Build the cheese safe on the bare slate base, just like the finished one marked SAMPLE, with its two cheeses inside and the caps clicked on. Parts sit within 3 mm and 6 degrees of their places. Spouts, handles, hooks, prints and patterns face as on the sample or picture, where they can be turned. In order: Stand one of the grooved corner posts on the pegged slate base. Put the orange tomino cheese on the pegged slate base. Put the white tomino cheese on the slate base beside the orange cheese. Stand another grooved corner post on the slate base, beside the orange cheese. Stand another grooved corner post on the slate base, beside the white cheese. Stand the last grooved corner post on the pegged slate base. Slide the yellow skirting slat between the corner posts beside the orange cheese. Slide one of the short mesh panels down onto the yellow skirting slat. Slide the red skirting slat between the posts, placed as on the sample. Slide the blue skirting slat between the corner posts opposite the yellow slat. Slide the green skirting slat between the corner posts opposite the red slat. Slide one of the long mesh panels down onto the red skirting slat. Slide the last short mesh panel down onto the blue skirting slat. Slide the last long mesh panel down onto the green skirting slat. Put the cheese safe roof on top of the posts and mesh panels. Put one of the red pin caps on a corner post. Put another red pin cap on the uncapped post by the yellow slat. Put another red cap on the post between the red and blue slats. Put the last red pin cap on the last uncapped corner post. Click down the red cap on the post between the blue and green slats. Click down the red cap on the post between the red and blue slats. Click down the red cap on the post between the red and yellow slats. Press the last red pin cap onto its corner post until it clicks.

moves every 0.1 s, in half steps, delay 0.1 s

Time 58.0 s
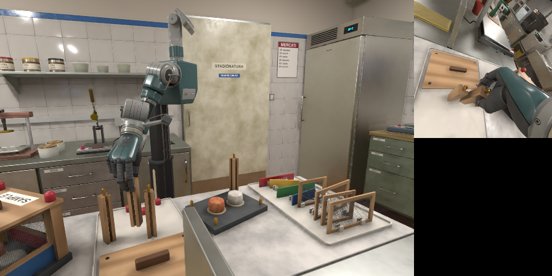C511 R442555393501600500490500400020t515528624i525563625m508564625r490540558l479540553e414545485

hold
R501498503t505535485r500501499l500501499
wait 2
R497490512500498500500r499501499l500501499
R497484524500494500500
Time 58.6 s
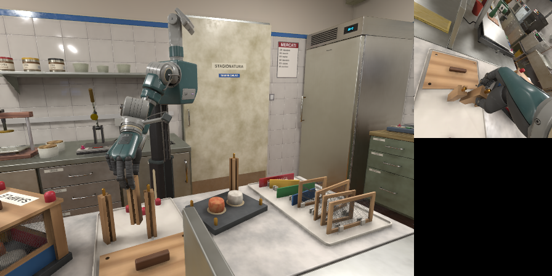C511 R442554393501600500490500400020t515528624i525563625m508563625r490541557l478541551e414544485

R495484535500486500500
R494488541500478500500
R493492543500472500500
R496494542500466500500
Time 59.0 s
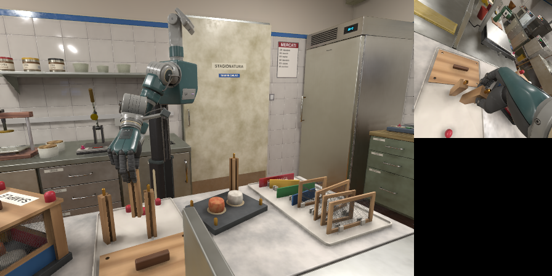C511 R441551399501600500500500400020t515528624i525563625m508563625r490542556l478542551e410544489

R497494540500462500500
R497496540500462500500
R497496540500464500500
R497496540500464500500
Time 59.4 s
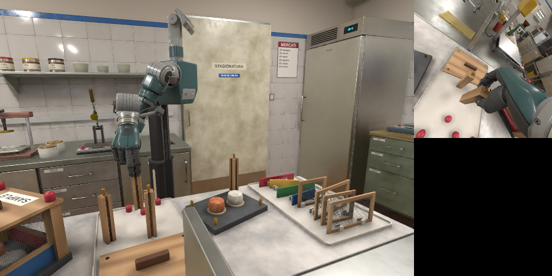C511 R440550408500600499527499404020t515528624i525563625m508563625r490542556l478542551e403543496

R500496539500462500500t506535485m498481491r500501500
R502496539500462500500
R504496540500464500500
R506498541500464500500
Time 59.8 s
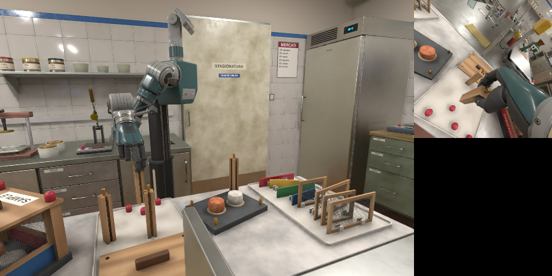C511 R440549416500600499552499415020t517528624i525563625m509563625r490543556l478542551e396540501

R509498538501464498500
R512498538501464498500
R516498535500462500500
R521498534500462500500
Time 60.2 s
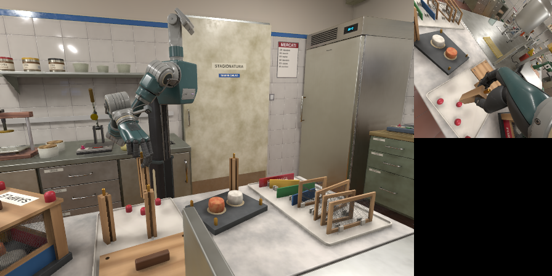C511 R441549424501600499573499432020t517528624i525563625m509563625r490543556l478542551e391538505

R526498530500464500500
R529498525500464500500
R535498519500462500500
R538498514502462501500
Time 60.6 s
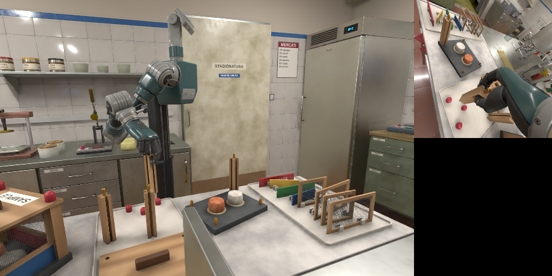C511 R445549430501600499588499452020t517528624i525563625m509563625r490543556l478542551e388535504

R539498509500464500500
R541500506500464500500
R540500503500464500500
R539498500500462500500
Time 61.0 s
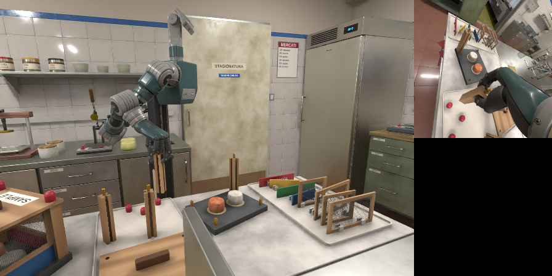C511 R454549432501600499598499481020t517528624i525563625m509563625r490543556l478542551e388533496

R539500498500462500500
R539500498500464500500
R539500498501464498500
R538500495499464497500
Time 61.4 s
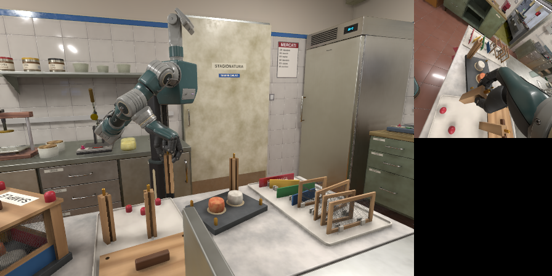C511 R462549432501600499600500509020t517528624i525563625m509563625r490543556l478542551e390530484

R537500492498464499500
R538500495500464500500
R539502493500466500500
R539504493500468500500
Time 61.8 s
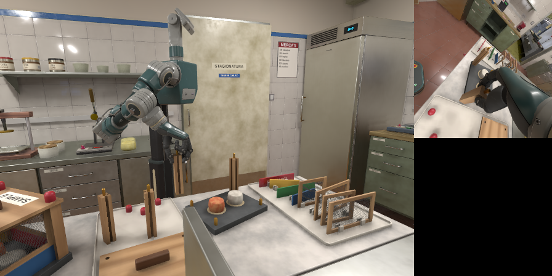C511 R471549430501600499593499536020t517528624i525563625m509563625r490543556l478542551e394527472

R539506493500476500500
R535510493498484499500
R523514497498492499500
R511514502
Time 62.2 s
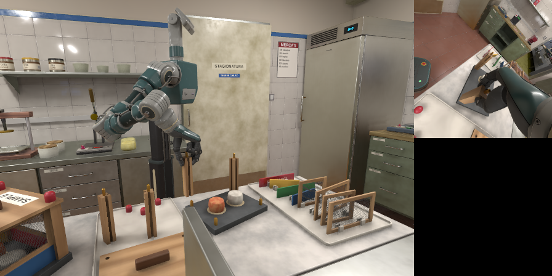C511 R479551428502600499585499553020t517528624i525563625m509563625r490543556l478542551e400524463

R502508504501500498500
Ri496483494
hold
R499498502
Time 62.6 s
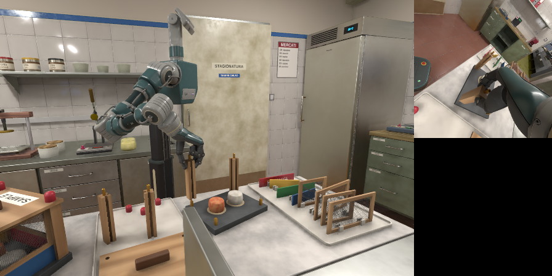C511 R480553428502600500584498554020t517528624i525563625m509563625r490543556l478542551e401524463

hold
hold
hold
hold
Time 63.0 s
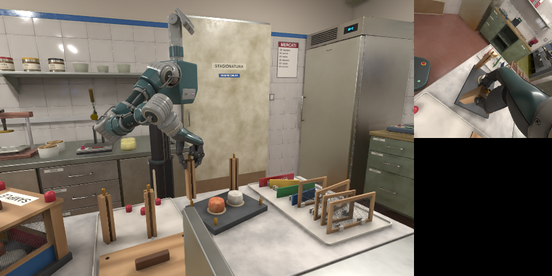C511 R480553428502600500584498554020t518528624i524563625m509562625r490543556l478542551e401524463

R501500503499496502500t502535484
R501502503497492501500
R501504503498488499500
R501504503500488500500
R501502503499492502500
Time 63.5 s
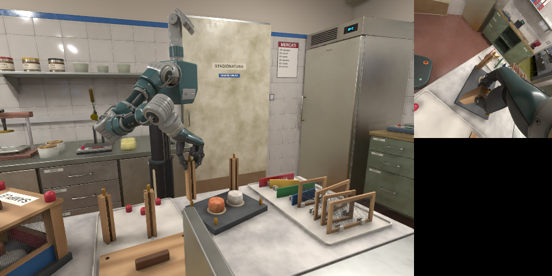C511 R481554428502600499581499558020t518528624i524563625m509562625r490543556l478542551e402524462

R501502503499494502500
R501504503
R501508503
R498514503
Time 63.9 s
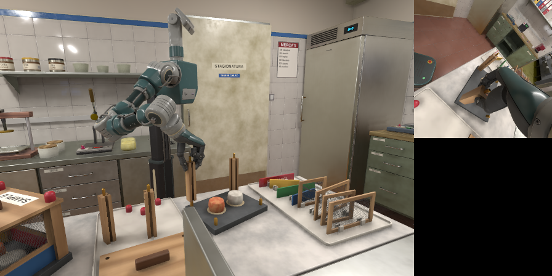C511 R481555427501600499578500562020t518528624i524563625m509562625r490543556l478542551e403523461

R496516502
R495520501t501535485i498483494
R496524502
R498526503500500500500
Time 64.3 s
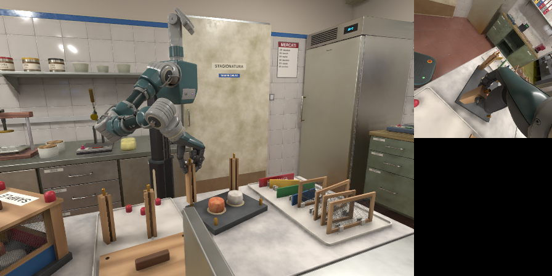C511 R481557427502600499578500562020t517528624i524563625m509562625r490543556l478542551e403524461

R499528502
R499530502i496485495m496481491
R498528503
R498520503
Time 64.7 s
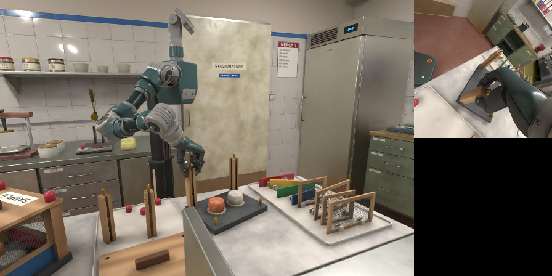C511 R481561427502600499578499562020t516528624i525563625m507563625r490543556l478542551e403525462

Ri498483494m501483492
Ri497481493
hold
hold
